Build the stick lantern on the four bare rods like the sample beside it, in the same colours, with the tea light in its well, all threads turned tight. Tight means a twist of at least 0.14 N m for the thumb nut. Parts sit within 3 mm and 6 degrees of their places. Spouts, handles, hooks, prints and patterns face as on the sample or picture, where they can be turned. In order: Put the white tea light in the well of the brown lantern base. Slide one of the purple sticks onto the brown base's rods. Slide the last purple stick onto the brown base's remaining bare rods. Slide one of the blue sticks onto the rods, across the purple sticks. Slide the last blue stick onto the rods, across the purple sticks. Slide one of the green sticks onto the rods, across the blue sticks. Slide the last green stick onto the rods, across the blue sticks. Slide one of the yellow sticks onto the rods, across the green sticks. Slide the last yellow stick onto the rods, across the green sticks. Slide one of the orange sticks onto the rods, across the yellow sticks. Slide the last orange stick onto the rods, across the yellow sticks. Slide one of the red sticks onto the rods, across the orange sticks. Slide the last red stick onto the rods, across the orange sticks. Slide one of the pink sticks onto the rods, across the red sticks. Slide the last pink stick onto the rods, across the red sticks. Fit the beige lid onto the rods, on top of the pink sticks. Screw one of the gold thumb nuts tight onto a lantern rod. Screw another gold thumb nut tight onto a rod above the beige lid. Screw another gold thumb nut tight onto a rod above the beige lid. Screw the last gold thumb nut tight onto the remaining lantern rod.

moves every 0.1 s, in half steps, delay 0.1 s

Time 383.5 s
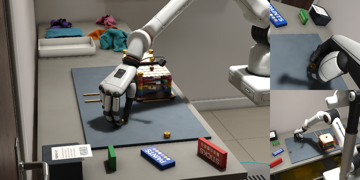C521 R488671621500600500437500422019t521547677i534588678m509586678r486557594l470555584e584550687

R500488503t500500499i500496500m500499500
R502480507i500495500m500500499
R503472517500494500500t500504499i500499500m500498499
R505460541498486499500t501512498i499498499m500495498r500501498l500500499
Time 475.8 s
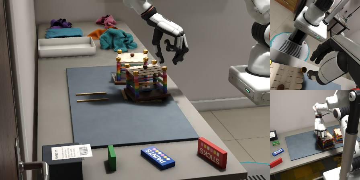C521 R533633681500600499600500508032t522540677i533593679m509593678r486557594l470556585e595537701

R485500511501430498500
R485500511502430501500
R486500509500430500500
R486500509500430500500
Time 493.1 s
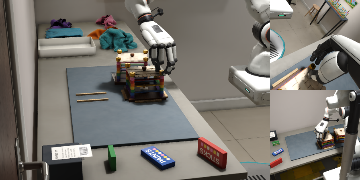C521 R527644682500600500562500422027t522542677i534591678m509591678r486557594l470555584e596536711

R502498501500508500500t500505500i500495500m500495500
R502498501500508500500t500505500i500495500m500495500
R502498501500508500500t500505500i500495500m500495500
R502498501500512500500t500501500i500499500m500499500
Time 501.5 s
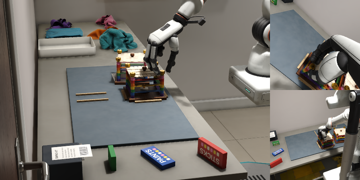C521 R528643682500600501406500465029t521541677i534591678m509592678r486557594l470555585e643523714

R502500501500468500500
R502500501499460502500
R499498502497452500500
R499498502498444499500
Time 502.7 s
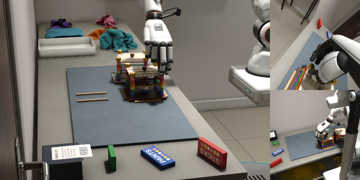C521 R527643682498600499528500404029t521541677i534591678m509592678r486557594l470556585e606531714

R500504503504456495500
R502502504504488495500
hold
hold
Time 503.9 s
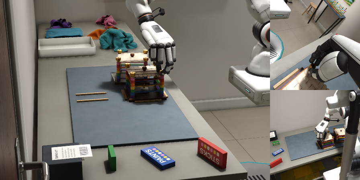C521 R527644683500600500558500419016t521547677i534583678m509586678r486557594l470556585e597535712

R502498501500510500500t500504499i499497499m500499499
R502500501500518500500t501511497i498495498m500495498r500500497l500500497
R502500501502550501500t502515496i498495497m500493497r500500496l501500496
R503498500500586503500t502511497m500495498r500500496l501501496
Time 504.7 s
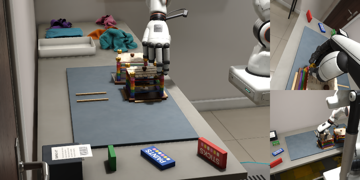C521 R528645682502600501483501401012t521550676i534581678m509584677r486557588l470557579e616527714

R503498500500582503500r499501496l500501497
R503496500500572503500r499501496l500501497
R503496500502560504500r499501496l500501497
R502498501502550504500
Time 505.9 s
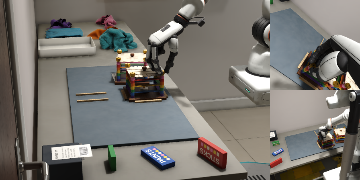C521 R528644682500600500403500474011t520550676i534581678m508584677r485561579l469559572e643524714

R502498501500522500500
R500498500502524501500
R500498500502526501500
R502498501500530500500
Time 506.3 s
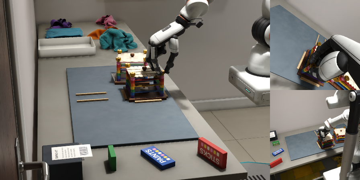C521 R528644682500600500401500490011t520550676i534581678m508584677r485561579l469559572e644524714

R500498503500540500500
R499498502501550498500
R499498502501566498500
R499498502502582501500
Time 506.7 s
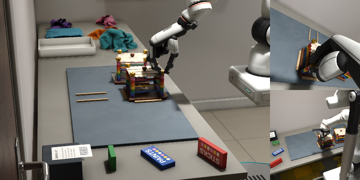C521 R528644682500600500402500519011t520550676i534581678m508584677r485561579l469559572e642523714

R497498500502592501500
R497500500501598498500
R500502500501604498500
R500502500502608497500t504516495i497490497
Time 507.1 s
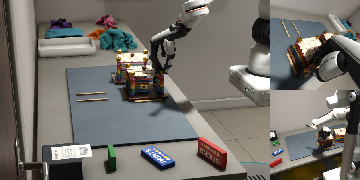C521 R527644682499600499435500576011t520550676i534581678m508584677r485561579l469559572e629525706

R500502503501610496500
R500502503498612496500
R500502503498614496500
R502502501498612496500
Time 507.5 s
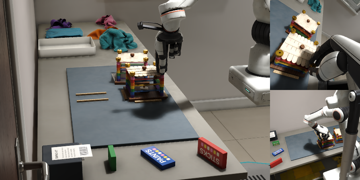C521 R527644682498600500511500599011t521550676i534581679m508583677r485561579l469559572e609532695

R503502502498612499500
R502500504497610498500
R502500504497612498500
R502500504496612499500
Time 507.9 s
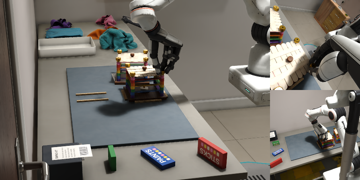C521 R527644682499600502581500558011t521550676i534581678m508583677r485561579l469559572e593541694

R503498502496610499500
R505498504494604501500
R503498502494574501500
R503496502494532501500
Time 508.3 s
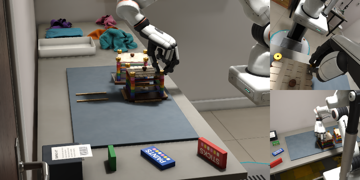C521 R527645682500600503598501481011t521550676i534581678m508583677r485561579l469559572e588542702

hold
hold
R502498501497496500500t502511497i499493498m500496499
R502498501497492500500t500503500i500498500m500499500
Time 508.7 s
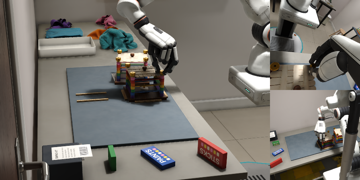C521 R527645683500600501594500467011t521550676i534581678m508583677r485561579l469559572e589541705

R502498501497490500500t500499500i500501500m500501500
R502498501500490500500t500499500i499502500m500501500
R502498501500488500500t500499499i499502499m500502499
R500498500500478500500t500498500i500503500m500503500
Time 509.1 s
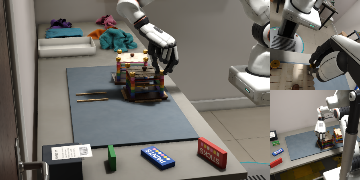C521 R527644683500600500596500473015t520547677i534582679m508584678r485561579l469559572e588542704

R502496501500444500500t500494500i500510500m500508500r500499502l500499502
R501494498500410500500t501494500i500508500m501509500r501495505l501496504
R501496498500394500500t501496500m501505501r500497508l500499506
R501498498503390500500i500501500m501500501r500499505l501499504
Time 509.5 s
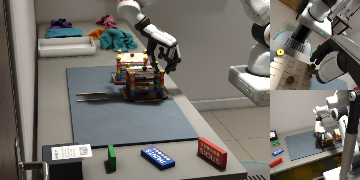C521 R527644683500600499599500513027t521542677i533591678m508592677r486559582l469558574e588542699

R503498500504388501500r500500504l500501505
R501498498502386501500r500500503l501498506
R503498500502386501500t500501500
R503498500502388501500r500500503l501499504
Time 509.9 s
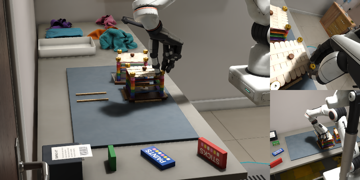C521 R527644682500600499557501582029t521541677i533592678m509592678r486557588l469557581e598537693

R503496500502388501500r500500503
R502496501502388501500r500500503
R504496501500388503500r500500503
R504498501500390503500
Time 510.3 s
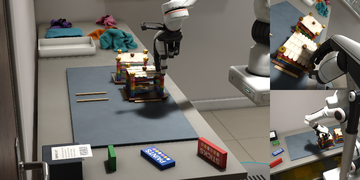C521 R527644682501600500477500597028t521542677i533592678m509592678r486557592l469555585e616529698

R506498502499396502500r500500501
R506498502499402502500
R504496501498414503500
R504498501498426503500
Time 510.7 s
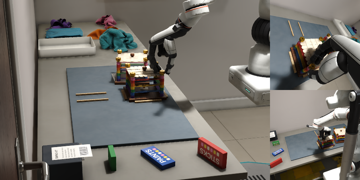C521 R527644682501600501415501552028t521542677i533592678m509592678r486557594l470556585e635524710

R503498502497438500500
R500498503497450500500
R499496502498460503500
R502498501498468503500
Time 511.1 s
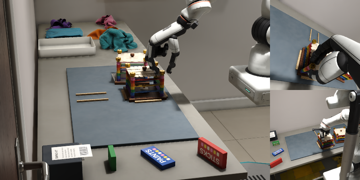C521 R528644682501600501400501506028t521542677i533592678m509592678r486557594l470556585e643523714

R500498503497472500500
R499498504497476500500
R499498502497478500500
R502498501500480500500
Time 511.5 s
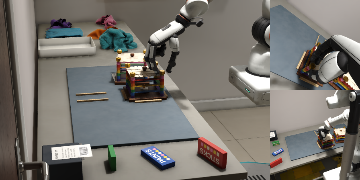C521 R528643682500600501401500484028t521542677i533592678m509592678r486557594l470556585e644524714

R500498503500480500500
R502500501500478500500
R502500501500478500500
R502500501498476499500
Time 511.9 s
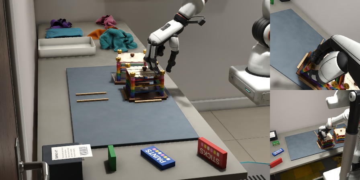C521 R528643682500600501405500469028t521542677i533592678m509592678r486557594l470556585e644524714

R500498503497472500500
R499498502499466502500
R500498500500460500500
R500500500498454499500
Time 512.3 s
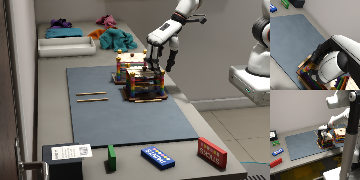C521 R528643682500600501414500450028t521542677i533592678m509592678r486557594l470556585e641523713

R500500503498444499500
R500500503500434500500
R500500503500422500500
R500500503498412499500
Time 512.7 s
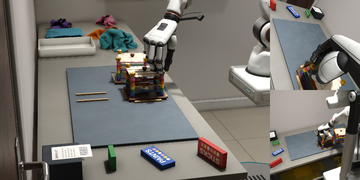C521 R528643682499600501441500419028t521542677i533592678m509592678r486557594l470556585e631524713

R499502504500402497500
R499502504501396496500
R500504503501394496500
R500506503502394497500
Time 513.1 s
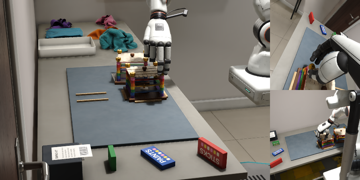C521 R528643682498600500508500400028t521542677i533592678m509592678r486557594l470556585e611529714

R500506503502412497500
R502504501504456495500
hold
R502500504
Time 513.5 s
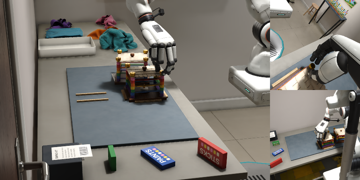C521 R527644682499600499562500422028t521542677i533592678m509592678r486557594l470556585e597536711

R500500503501500498500
hold
hold
R503498502500504500500t500505500i500494500m500494500
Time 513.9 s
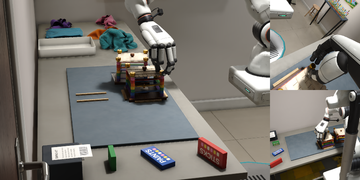C521 R527645683500600500563500422028t521542677i533592678m509592678r486557594l470556585e596536711

R503498502500508500500
R503498502500508500500t500505500i500493500m500494500
R502498501499506502500t500505500i500493500m500494500
R502498501499508502500t500505500i500493499m500499499
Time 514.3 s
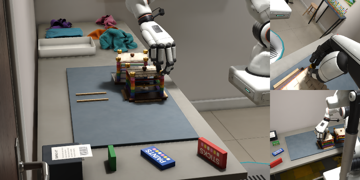C521 R528645683500600500559500420018t521547677i533586679m509586679r486557594l470556585e597536711

R502498501500508500500t499500500i500496499
R502498501500512500500t500506498i499496499m499495498r500500499l501500499
R502498501500522500500t502512496i499494498m499491497r500500496l501500496
R502498501499554502500t502513496
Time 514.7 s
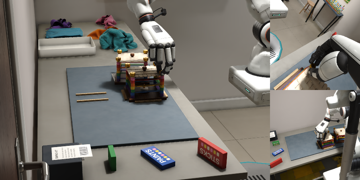C521 R527645683500600500554500416015t521548677i534582679m509586678r486557594l470556585e598535712

R504498501499588502500t502513496i499493497r500500496l501501496
R504496501500606503500t501514495i498493497r500500496l501501496
R504498501500608503500t502516495i498492497m500493497r500500496
R504498501500600503500r500501496l500501497
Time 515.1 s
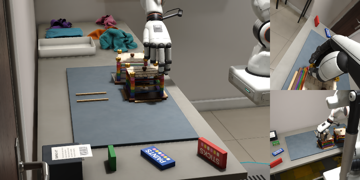C521 R528645683501600501500501400011t521550676i534581678m508583678r486557589l470556580e612529714

R504496501499590504500i498491497r500501496l500501497
R503496500499580504500t502516495r500501496l500501497
R503496500500570503500
R503498500500558503500r499501497l500501497
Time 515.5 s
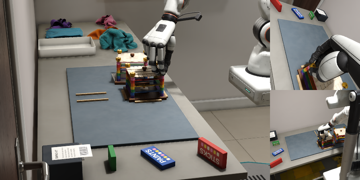C521 R528645682501600500436500423011t521550676i534581678m509583678r486558584l470558576e631524713

R503498500502550504500
R502498501503540502500
R502498501502534501500r500502499l500501499
R502498501502528501500
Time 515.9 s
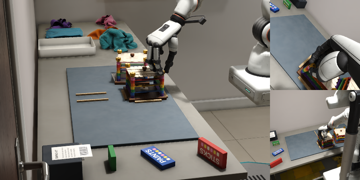C521 R528645682500600500412500453011t521550676i534582678m509583678r486558581l469559573e640523713

R502498501502524501500
R500498500500522500500r499502499
R500498500500520500500
R502498501500520500500
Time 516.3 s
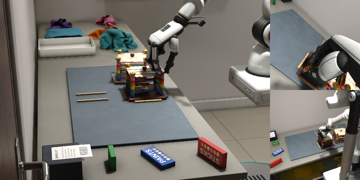C521 R528644682500600500404500471011t521550676i534581678m509583678r486560580l469560572e643524714

R502498501500520500500
R502498501500522500500
R502498501500524500500
R502498501500526500500
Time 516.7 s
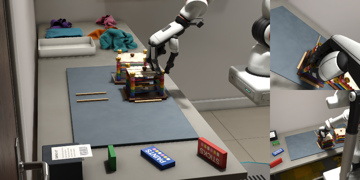C521 R528644682500600500401500486011t521550676i534581678m509583678r485561579l469560572e644524714

R502498501501532498500
R502498501501540498500
R500498500502550501500
R499498502502568501500
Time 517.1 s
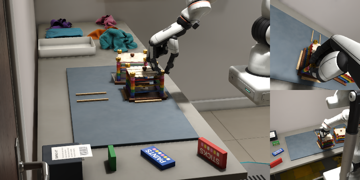C521 R528644682500600499400500510011t521550676i534582678m509583678r485561579l469560572e643523714

R499498502501584498500
R499498502501594498500
R500500500501600498500
R500500500501606498500
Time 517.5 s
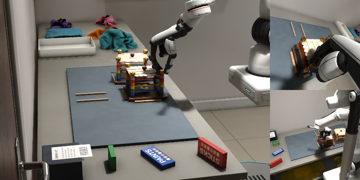C521 R527644682499600499422500563011t521550676i534581678m509583678r485561579l469560572e633524709

R500502500502610497500
R500502500501612496500
R500502503500612497500
R500502503498612496500
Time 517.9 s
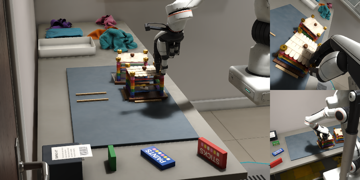C521 R527644682498600500492499600011t521550676i534581678m509583678r485561579l469560572e613530696

R503502502498614496500
R503502502497612498500
R503500502497614498500t506517495
R503498502497614498500
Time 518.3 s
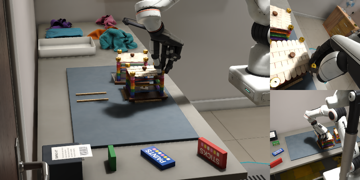C521 R527645682499600501569500573011t518550676i534580678m509584678r485561579l469560572e595539693

R503498502496614499500
R505498504496608499500
R503496502496604499500t510517495
R503496500494570501500
